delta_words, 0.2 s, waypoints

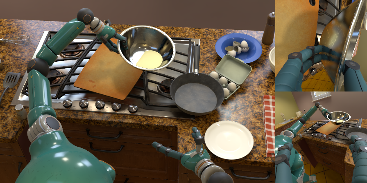R 64 1093 792, -47 23 85, 88 19 43, 126, tips 0 -75 146, 12 74 147, -12 74 147. L -134 1248 1418, 63 77 -5, 75 -63 -19, 0, tips 0 12 144, 12 -4 145, -12 -4 145. Camera 1438, -4 73 68, 100 6 0

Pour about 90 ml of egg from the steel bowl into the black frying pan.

R near 1 tipaway 0 L right 38 up 15 near 22 tipaway 3 cw 3 tipleft 4t500472483i500521488m500522487
